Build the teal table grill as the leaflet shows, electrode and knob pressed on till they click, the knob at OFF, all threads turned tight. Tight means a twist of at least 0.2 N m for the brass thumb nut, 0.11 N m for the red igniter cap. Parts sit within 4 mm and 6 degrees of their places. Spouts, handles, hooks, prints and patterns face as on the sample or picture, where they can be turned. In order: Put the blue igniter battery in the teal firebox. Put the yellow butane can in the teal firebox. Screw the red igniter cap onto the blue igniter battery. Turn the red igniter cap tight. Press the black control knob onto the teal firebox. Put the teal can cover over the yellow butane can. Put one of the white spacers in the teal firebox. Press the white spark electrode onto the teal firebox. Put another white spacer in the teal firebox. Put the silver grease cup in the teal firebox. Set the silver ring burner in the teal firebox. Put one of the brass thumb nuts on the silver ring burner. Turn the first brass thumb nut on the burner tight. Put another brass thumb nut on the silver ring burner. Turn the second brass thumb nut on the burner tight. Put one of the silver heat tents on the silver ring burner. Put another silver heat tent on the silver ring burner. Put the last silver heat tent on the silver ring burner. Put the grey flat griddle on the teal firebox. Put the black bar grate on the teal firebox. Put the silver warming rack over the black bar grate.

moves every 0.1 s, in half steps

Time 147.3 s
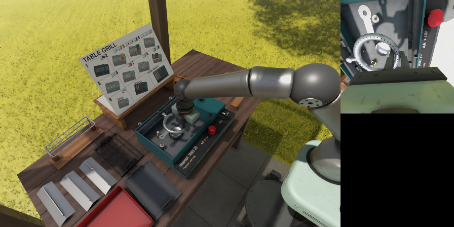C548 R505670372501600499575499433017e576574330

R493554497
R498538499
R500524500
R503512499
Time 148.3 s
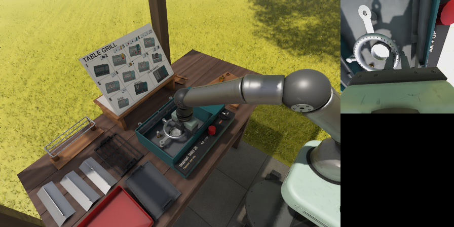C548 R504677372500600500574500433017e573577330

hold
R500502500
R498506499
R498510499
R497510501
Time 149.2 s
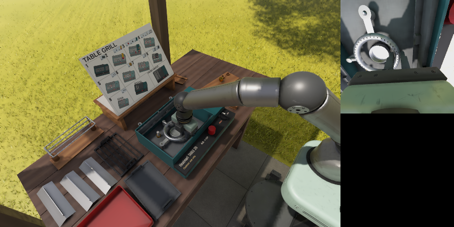C548 R504682372500600500574500433017e571579331

R500512500
R500508500
hold
R500500500
hold
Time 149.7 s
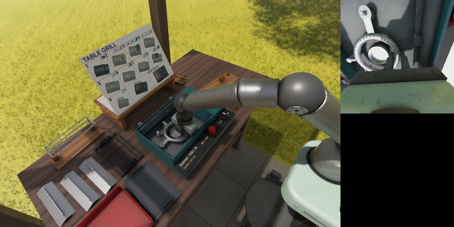C548 R504683372500600500575500433017e571580331

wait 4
R500502500500500500510
R500502500500500500507
hold
hold
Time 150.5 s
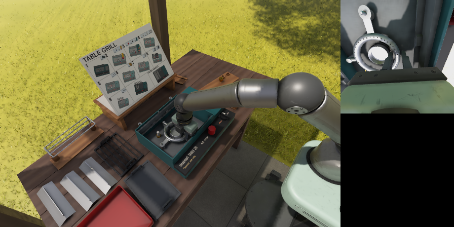C548 R504683372500600500575500433024e571580331

R500488500
R500470500
R501448503500492500500
R506428507500476500500
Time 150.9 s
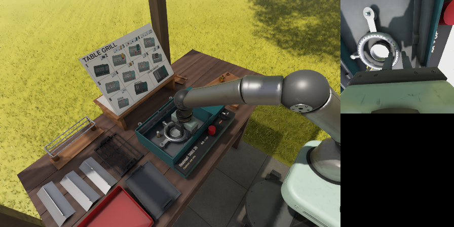C548 R504677372500600500576500435024e573577331

R520412518498460499500
R541406536498448499500
R561420559500440500500
R582450577500434500500e557454535
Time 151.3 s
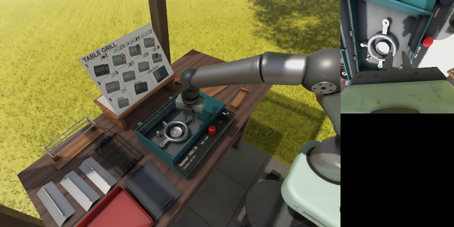C548 R513658380500600500595500468024e584566336

R591484585500432500522
R594506589500432500500
R596516589500432500500
R596520589501430498500
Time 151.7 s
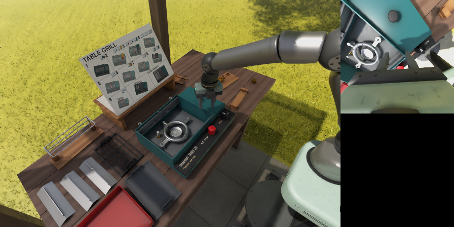C548 R534658399500600500598501519046e595560345

R596522589501430498500
R594522589500430500500
R594520589500432500500
R596522589501432498500
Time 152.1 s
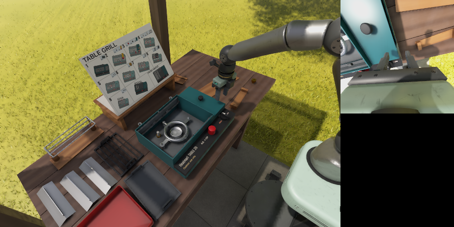C548 R555662418500600500576500565046e603558357

R596522589500434500500
R596522589500436500500
R596520589500438500500
R594520589500440500500
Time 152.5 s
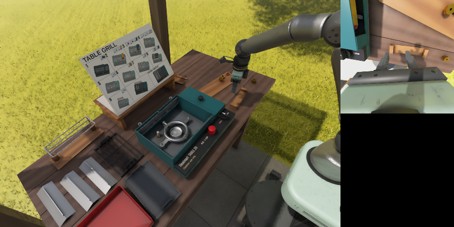C548 R576667437500600499536501593046e611560369

R596522589500442500500
R594522589502444501500
R593522590502448501500e532528561
R596522589501452498500
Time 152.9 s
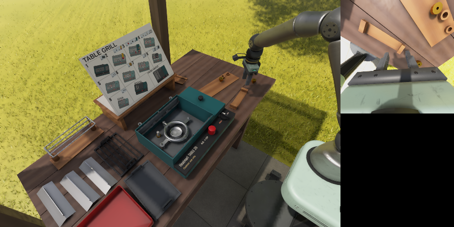C548 R598672456500600500495500600046e619565383

R590524587501458498500
R585526583502466501500
R570532569502478501500
R550538554
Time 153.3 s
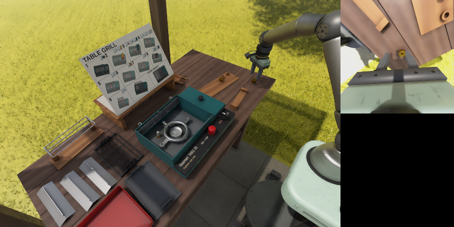C548 R617678473500600500470500595046e627573396

R526536534
R505530513
R493520501
R495510498500500500500
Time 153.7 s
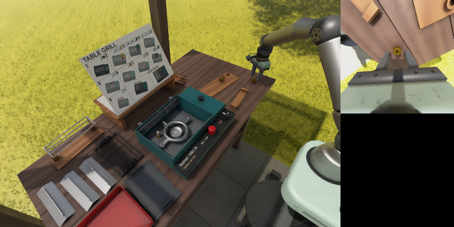C548 R619684478500600500469500595046e628578401

hold
hold
hold
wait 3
R499514502
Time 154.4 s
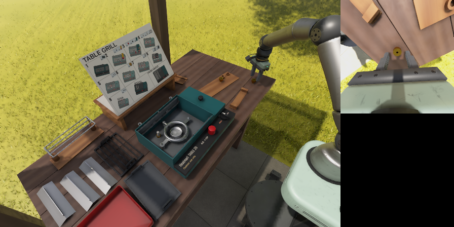C548 R619685478500600500469500595046e628578401

R499526502
R500528500
R500522500
R500514500
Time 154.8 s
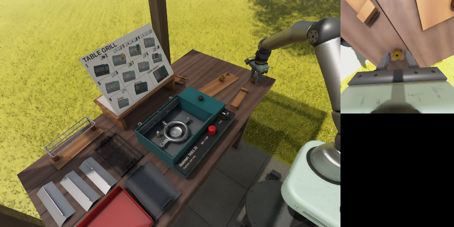C548 R619690478500600500469500595046e628581403

hold
hold
R500500500500500500460
R500500500500500500460
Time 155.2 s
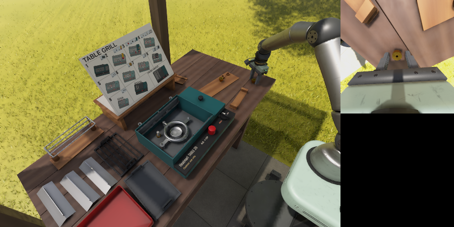C548 R619691478500600500469500595037e628581403

R500500500500500500463
hold
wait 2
R500480500
R496458498500498500500
